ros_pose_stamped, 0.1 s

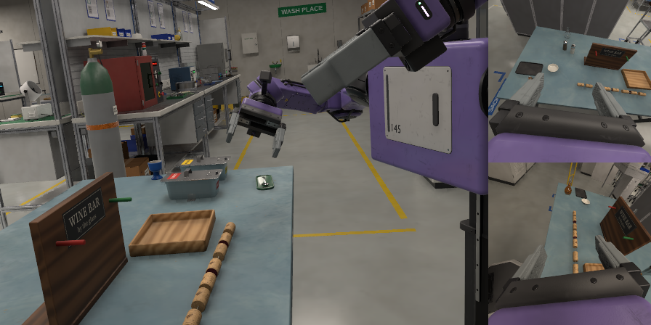R 385 -212 221, 44 78 -44, 87 -27 40, 94. L 474 323 374, 79 -32 -52, -39 -92 -3, 94. Base. Camera 686 773 409, -26 -94 -22, -95 29 -9
right_pose: {position: {x: 0.3850, y: -0.2116, z: 0.2211}, orientation: {x: -0.616, y: -0.584, z: -0.506, w: 0.154}}
right_gripper: {position: 0.0940}
left_pose: {position: {x: 0.4743, y: 0.3225, z: 0.3736}, orientation: {x: 0.853, y: -0.184, z: 0.481, w: 0.085}}
left_gripper: {position: 0.0940}
base: {forward: 0.0000, left: 0.0000, turn_left: 0.000}

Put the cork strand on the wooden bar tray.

right_pose: {position: {x: 0.3816, y: -0.2132, z: 0.2220}, orientation: {x: -0.615, y: -0.583, z: -0.508, w: 0.152}}
left_pose: {position: {x: 0.4718, y: 0.3213, z: 0.3754}, orientation: {x: 0.853, y: -0.184, z: 0.482, w: 0.084}}
base: {forward: 0.0144, left: 0.0002, turn_left: 0.030}
